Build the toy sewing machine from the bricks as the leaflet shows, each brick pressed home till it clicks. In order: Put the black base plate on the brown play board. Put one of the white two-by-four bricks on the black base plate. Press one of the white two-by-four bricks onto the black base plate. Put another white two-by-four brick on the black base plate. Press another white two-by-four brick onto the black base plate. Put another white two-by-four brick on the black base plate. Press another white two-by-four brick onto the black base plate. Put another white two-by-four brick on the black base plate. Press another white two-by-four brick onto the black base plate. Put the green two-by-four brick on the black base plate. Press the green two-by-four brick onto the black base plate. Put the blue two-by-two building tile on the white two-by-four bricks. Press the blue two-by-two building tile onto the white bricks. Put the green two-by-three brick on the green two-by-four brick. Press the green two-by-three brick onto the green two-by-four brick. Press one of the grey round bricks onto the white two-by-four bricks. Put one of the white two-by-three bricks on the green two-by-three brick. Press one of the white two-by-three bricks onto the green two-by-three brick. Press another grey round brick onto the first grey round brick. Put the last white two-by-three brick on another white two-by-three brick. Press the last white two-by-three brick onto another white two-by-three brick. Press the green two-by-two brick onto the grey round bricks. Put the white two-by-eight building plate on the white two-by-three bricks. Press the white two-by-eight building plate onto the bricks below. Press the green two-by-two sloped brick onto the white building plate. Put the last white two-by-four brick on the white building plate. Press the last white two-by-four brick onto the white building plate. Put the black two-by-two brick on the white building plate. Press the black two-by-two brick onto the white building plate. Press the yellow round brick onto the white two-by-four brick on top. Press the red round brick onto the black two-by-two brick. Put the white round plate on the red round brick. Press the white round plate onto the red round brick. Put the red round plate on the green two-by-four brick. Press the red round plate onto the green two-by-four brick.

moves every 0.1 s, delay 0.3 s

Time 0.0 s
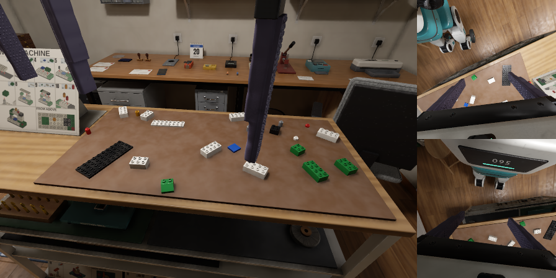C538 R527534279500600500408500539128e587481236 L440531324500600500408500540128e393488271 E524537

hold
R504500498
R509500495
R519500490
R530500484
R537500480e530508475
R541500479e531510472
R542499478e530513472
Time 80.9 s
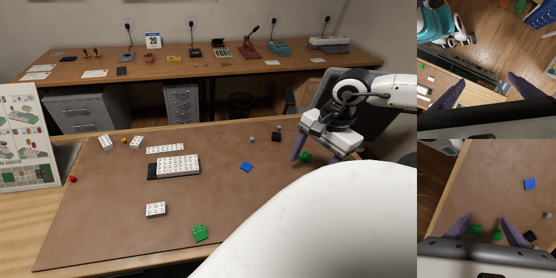C544 R574617339500600501449499586086e623531285 L388529211500600500427500432128e418485147 E457543

R510500500500499499500
R503500500
hold
hold
R499507500
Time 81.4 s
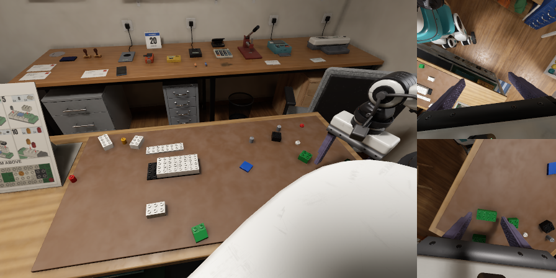C544 R590618338500600500444500583086e625529274 L388528211500600500427500432128e418485147 E457543

R499514500
R500516500
R500514500
R500508500
hold
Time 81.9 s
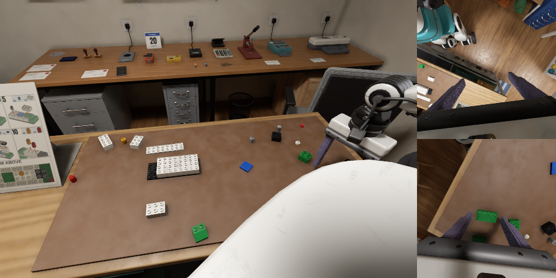C544 R590622338500600500444500583086e624530276 L388528211500600500427500432128e418485147 E457543

hold
R500500500500501500460
R500500500500501500460
R500500500500500500460
hold
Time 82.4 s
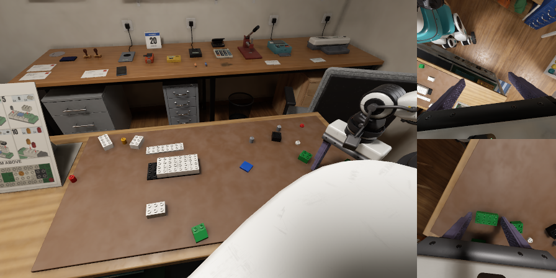C544 R590625338500600500444500583086e624530277 L388528211500600500427500432128e418485147 E457543

hold
R500500500500500500460
R500500500500500500490
R500500500500500500490
R500500500500500500490
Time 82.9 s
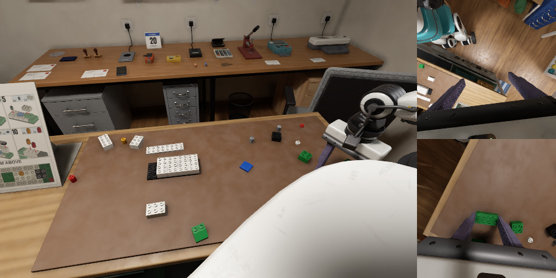C544 R590625338500600500444500583063e624530277 L388528211500600500427500432128e418485147 E457543

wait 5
R499493501
R496485501
R484479501500501500500e500502502
R469477501500503500500
R457484502500504500500
R451492503500504500500
R449495504500504500500
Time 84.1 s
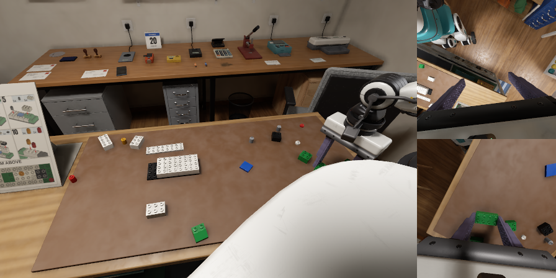C544 R583616338500600501446500584063e624530278 L388529211500600500427500432128e418485147 E457543

R448496503500505501500
R448496503500505501500
R448495503500505501500
R448495503500505501500
R448495503500504500500
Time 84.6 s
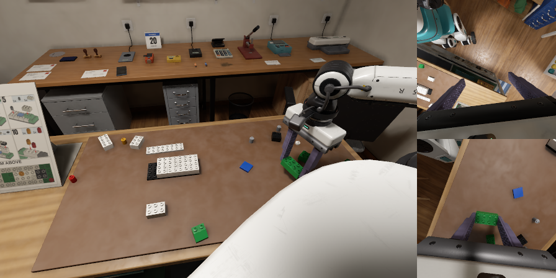C544 R558613340501600501453500588063e620532295 L388529211500600500427500432128e418485147 E457543

R448496503500504500500
R448496504500505501500
R448495504500505501500
R449495503500504500500e455507534
R449495503501504500500
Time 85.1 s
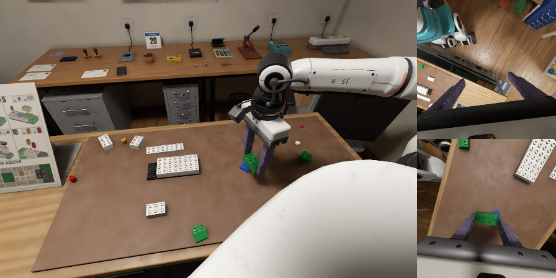C544 R529611341501600500461500592063e604538320 L388529211500600500427500432128e418485147 E457543

R448495503501505501500
R448495503500505501500
R448495504500504501500
R448495503501504501500
R449496503501505501500
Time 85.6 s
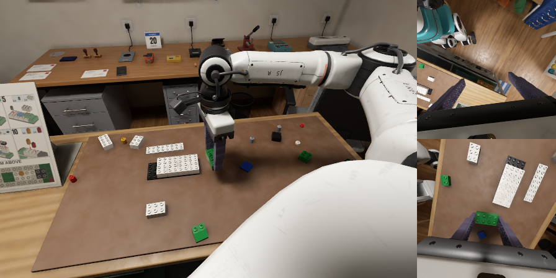C544 R498607343501600500470501595063e572543340 L388528211500600500427500432128e418485147 E457543

R449495504501505501500
R449496504501504501500
R449499503501504501500
R452506503500504501500
R467522502500504501500
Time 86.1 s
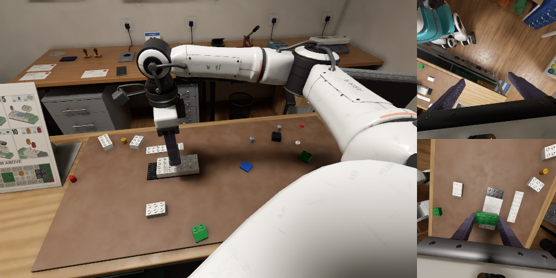C544 R472605344501600500478500598063e549544343 L388528211500600500427500432128e418485147 E457543

R483537502501503501500
R494534502
R500523501
R501511500
R501504500500500500500
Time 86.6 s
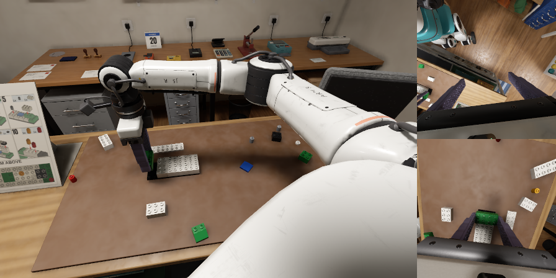C544 R454617345500600500485500599063e529549340 L388528211500600500427500432128e418485147 E457543

R500500500
hold
R500500500
R502503499
R504506499
R504506500
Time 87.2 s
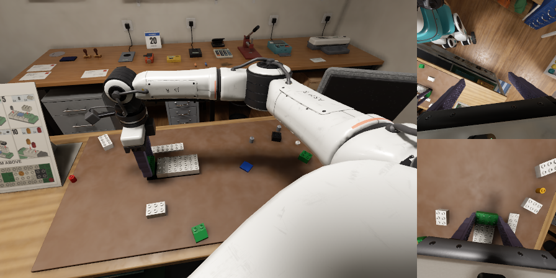C544 R454620345500600500485500599063e529550340 L388528211500600500427500432128e418485147 E457543

R502505500
R502503499
R503502500
R503502501
R502502502
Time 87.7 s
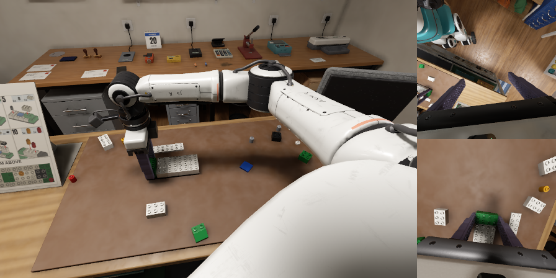C544 R456622345500600500485500599063e530551341 L388529211500600500427500432128e418485147 E457543

R499502501
R498502501
R498502500
R499503499500500500514
hold
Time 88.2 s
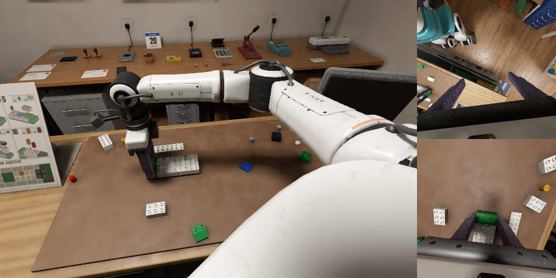C544 R456622345500600500485500599063e531551341 L388529211500600500427500432128e418485147 E457543

hold
hold
hold
hold
R501498500
R501489501
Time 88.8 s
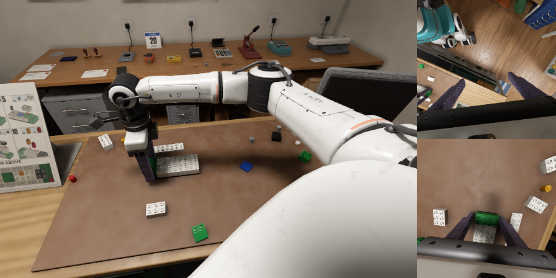C544 R456623345501600500485500599077e530552340 L388529211500600500427500432128e418485147 E457543

R500480501
R499484500
hold
R500500500
R500501500500500500461
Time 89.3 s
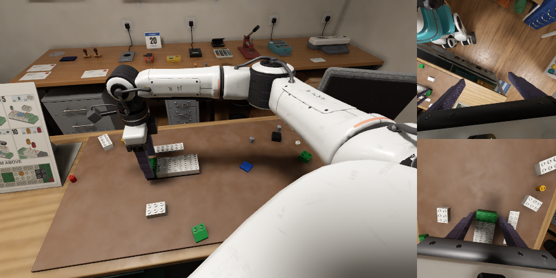C544 R456618345500600500485500599077e531550341 L388528211500600500427500432128e418485147 E457543

hold
R500500500
hold
hold
hold
hold
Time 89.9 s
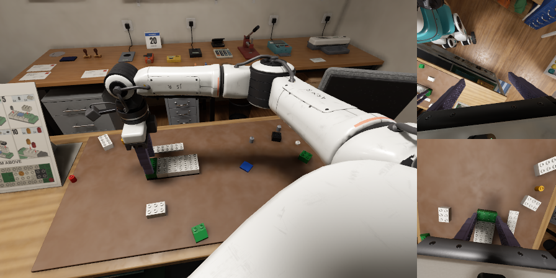C544 R456617345500600500485500599045e531549341 L388528211500600500427500432128e418485147 E457543

R500503500
R500508500
R500515500
R500519500
R500520500
hold
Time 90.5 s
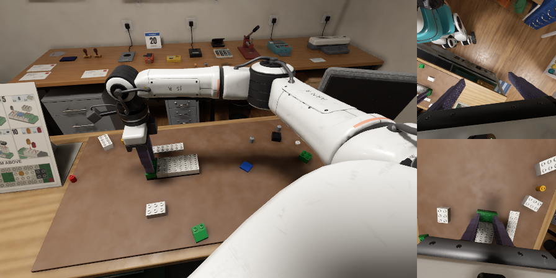C544 R455619345500600500485500599038e530550341 L388528211500600500427500432128e417485147 E457543

hold
hold
R500508500
R500498500
R501489500
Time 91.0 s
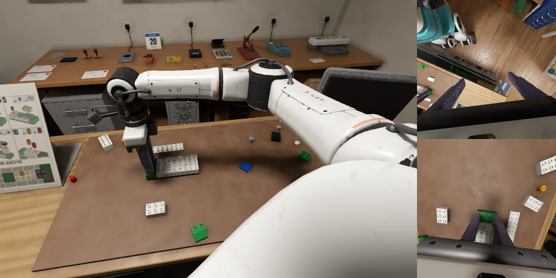C544 R455620346500600500485500599038e530551341 L388529211500600501427500432128e417485147 E457543

R505481500500499501500
R522482501500494501500
R539489502500489500500e539489507
R550497503500486499500e548494504
R554502503500484499517e553499500
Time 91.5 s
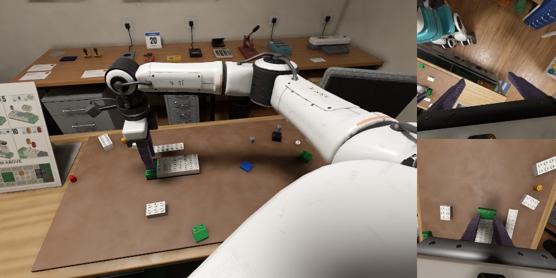C544 R460613345500600500481500598038e535548342 L388528211500600500427501432128e418485147 E457543

R554505503499483500500e552497497
R554507503499483499500
R554505504499484499500
R555505503499484499500
R555505503500484499500
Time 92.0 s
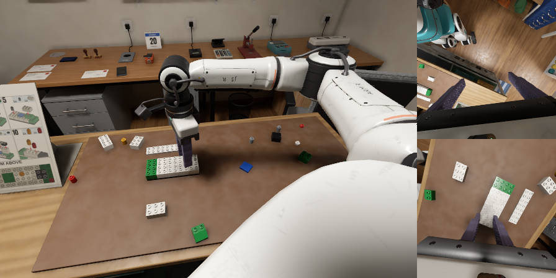C544 R485614347500600501456499590041e558546343 L388529211500600500427501432128e418485147 E457543

R554505503500484499500
R552505503499484499500
R549505503499485499500
R538504502500488500500
R525502502500492500500
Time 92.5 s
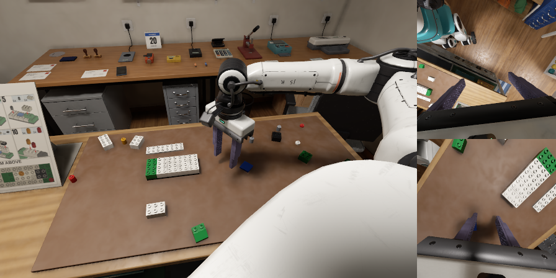C544 R515617349500600501431500572055e586543334 L388528211500600500427501432128e418485147 E457543

R512501501
hold
hold
hold
R500504500500501499497
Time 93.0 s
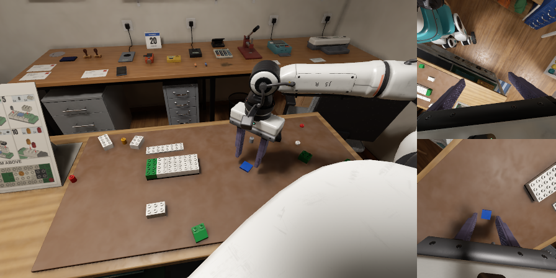C544 R530618350500600500420500560055e600540324 L388528211500600500427500432128e418485147 E457543

R500509500500501499496
R500513500500501500500
R500515500500501501497
R500514500500501500500
R500511500500501500497
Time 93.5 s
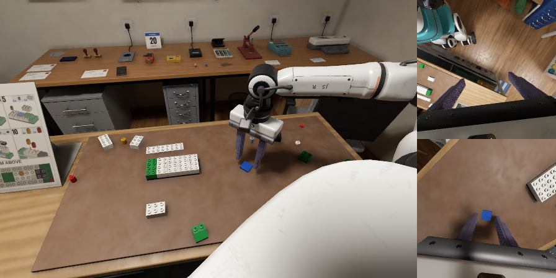C544 R530621350501600500421500561051e599541324 L388528211500600500427500432128e418485147 E457543

R500506500
R500502500500500500497
hold
R500500500500500500497
hold
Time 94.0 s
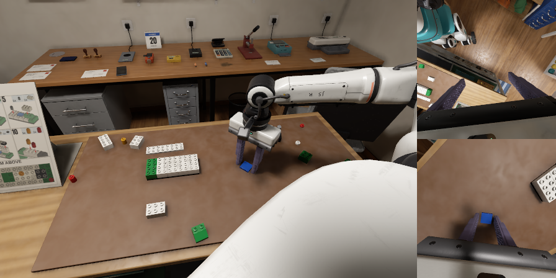C544 R530626350500600500422500562041e599541325 L388528211500600500427500432128e418485147 E457543

R501499500500500500497
hold
R500500500500500500497
hold
R500500500500500500497
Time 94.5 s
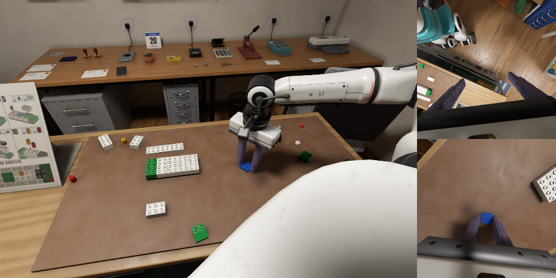C544 R530626350501600500422501562035e599541325 L388528211500600500427500432128e418485147 E457543

R500500500
hold
hold
R499494500500500500490
R497486500500500500490
R487479500500504501490
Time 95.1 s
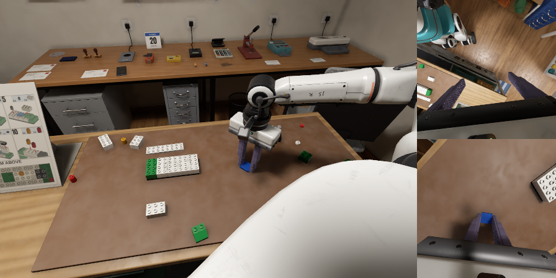C544 R530626350501600500422500562031e599541325 L388528211500600500427500432128e418485147 E457543

R476477500500510500500
R466484499500514500500
R459492499500516500500
R456496499500516500500e462504523
R456496499500516500500
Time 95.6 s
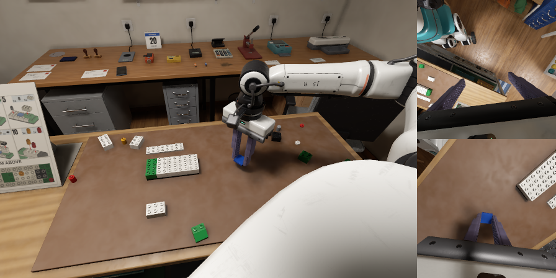C544 R523617350500600500428500570031e596542327 L388528211500600500427500432128e418485147 E457543

R457496499501517501500
R457497499501517501500
R457496500500517501500
R457496499500517500500
R458498499501516500500
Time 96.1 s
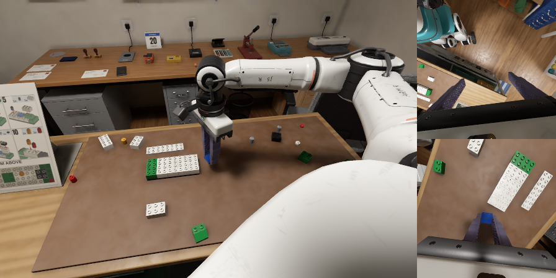C544 R497615349500600500456500590031e571545340 L388529211500600500427500432128e418485147 E457543

R461500499501515501500
R474505499500510501500
R489510500500505501500
R497508500
R499503500
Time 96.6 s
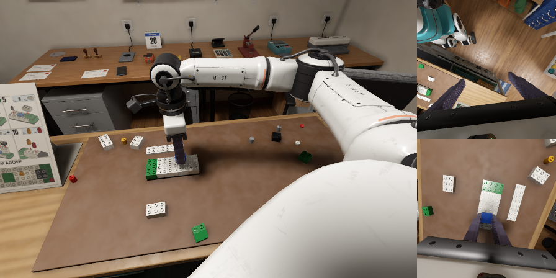C544 R477614348501600500482500598031e553547343 L388529211500600500427500432128e418485147 E457543

hold
hold
R502503500
R502506500
R501507499
R500506500
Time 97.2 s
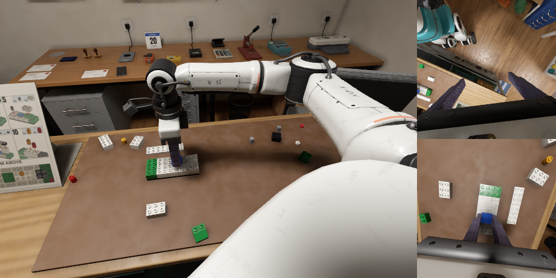C544 R475617348500600500484500599031e551548343 L388529211500600500427500432128e418485147 E457543

R501503500
R503501501
R502501500
R500501499500500499500
R498501499
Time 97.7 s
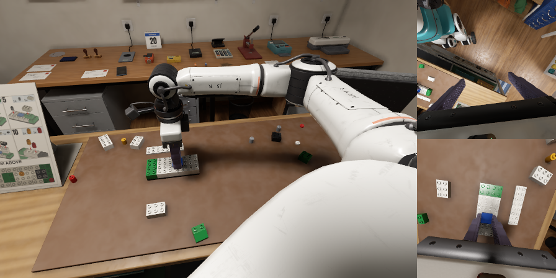C544 R476619348500600500484500599031e551549343 L388529211500600500427500432128e418485147 E457543

R496501499
hold
R498501501
R500501501
R500502500500500501513
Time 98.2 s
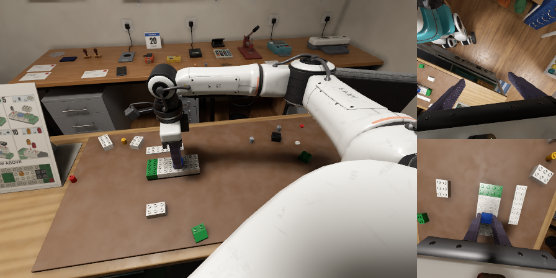C544 R476619348501600500484500599031e550549343 L388529211500600500427500432128e418485147 E457543

hold
hold
hold
hold
R500500501
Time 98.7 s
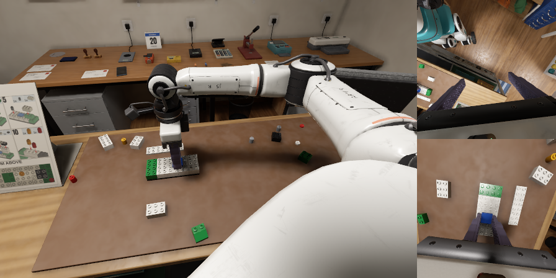C544 R476619348500600500484500599031e550549343 L388529211500600500427500432128e418485147 E457543

R500499501
R500495500
R500490500500500500469
hold
R500498500
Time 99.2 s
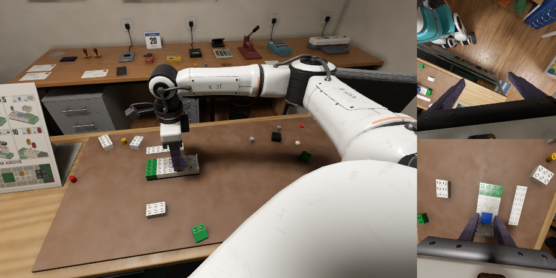C544 R476619348500600500484500599044e551549343 L388529211500600500427500432128e418485147 E457543

hold
hold
hold
hold
R500503500
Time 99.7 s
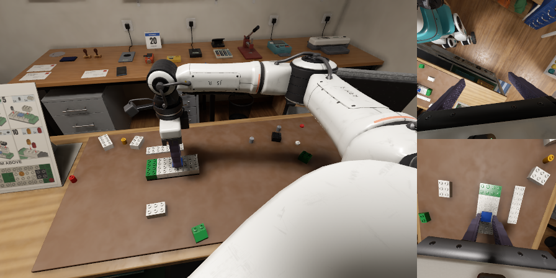C544 R476617348500600500484500599013e551549343 L388529211500600500427500432128e418485147 E457543

R500507500
R500512500
R500514500
R500514500
hold
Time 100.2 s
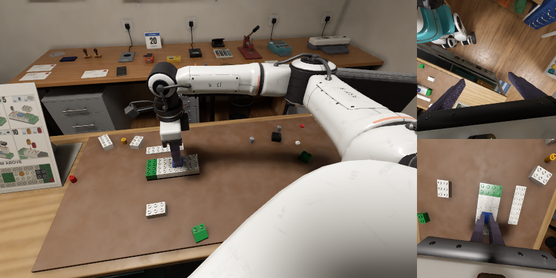C544 R476618348500600500484500599013e551549343 L388529211500600500427500432128e418485147 E457543

hold
R500505500
R501497500
R502489500
R506482500501501500500
R522482499500505500500e523489499
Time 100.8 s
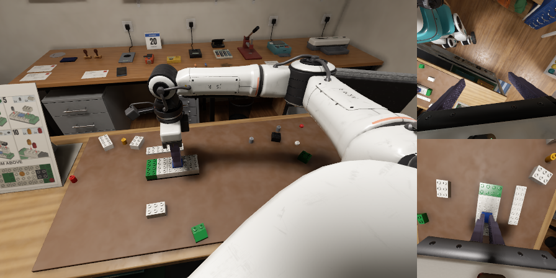C544 R476619348500600500484500599013e550550343 L388529211500600500427500432128e417485147 E457543

R539487500500510500500e540490496
R550495501500512500500e548493492
R554501500499513500500
R555502500499513500500
R556503500500513499500
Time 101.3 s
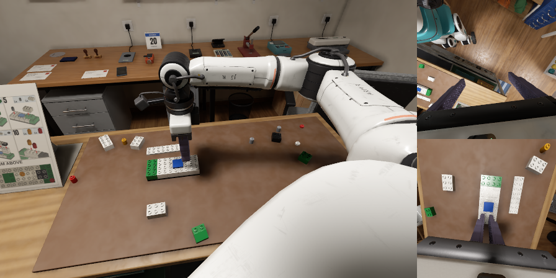C544 R486612348500600501492500600013e560546342 L388529211500600500427501432128e418486147 E457543

R555503499500514499500
R555503499499514500540
R555503500499513500540
R555503500500513499540
R555503500500513499538
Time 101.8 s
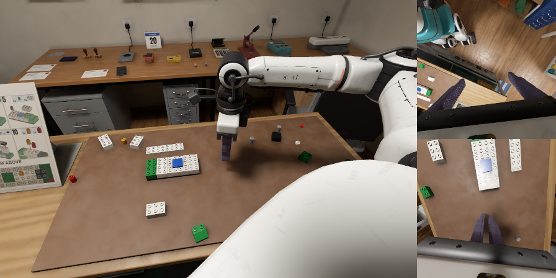C544 R516613348500600501517499599013e589542332 L388529211500600500427501432128e418485147 E457543

R555503500499513499500
R555503500500514499500e529491460
R555503500500514500500
R555503500500513500500
R556504499500513499500
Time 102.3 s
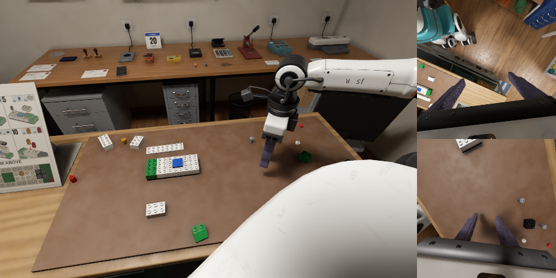C544 R546614348500600500541500591053e611536312 L388529211500600500427501432128e418485147 E457543

R555503499500513499500
R555503500500513500500
R555503500500513500500e507497473
R555503500500513499500e505498477
R553503500500513499500e503499483
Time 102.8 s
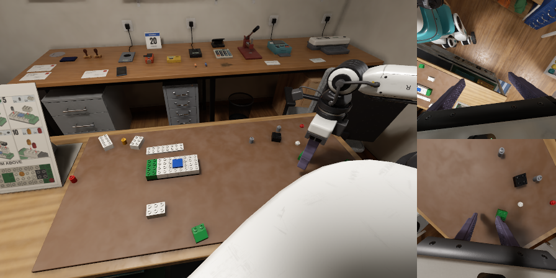C544 R576616348500600500563500577054e621531291 L388529211500600500427500432128e418485147 E457543

R551502500500513499500e503501485
R539502500500510500500e502502490
R525502500500506500500
R512501500
hold
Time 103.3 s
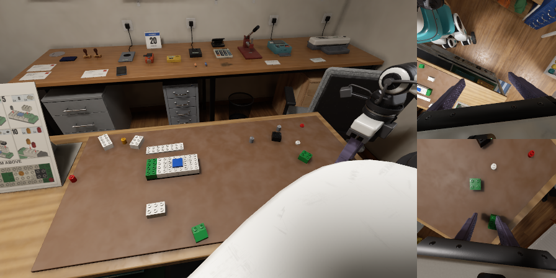C544 R608618349500600500582500558054e624530278 L388529211500600500427500432128e418485147 E457543

R500500500500500499500
hold
R499501500
R499506500
R499513500
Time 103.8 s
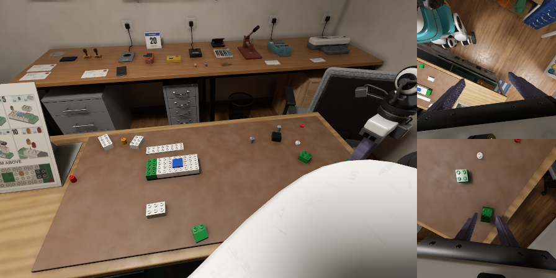C544 R613618349500600500584500555054e624530278 L388529211500600500427500432128e418485147 E457543

R499515501
R500514501
R500508501
hold
hold
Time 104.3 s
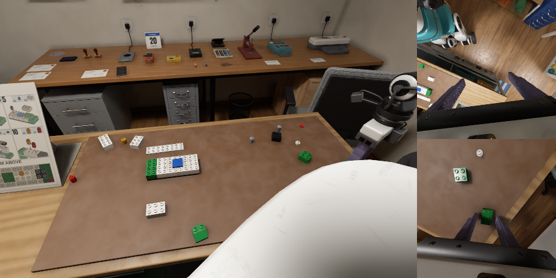C544 R612623349500600499584500555054e624530279 L388529211500600500427500432128e418485147 E457543

R500500500500500500460
R500500500500500500460
R500500500500500500460
R500500500500500500460
R500500500500500500469
hold
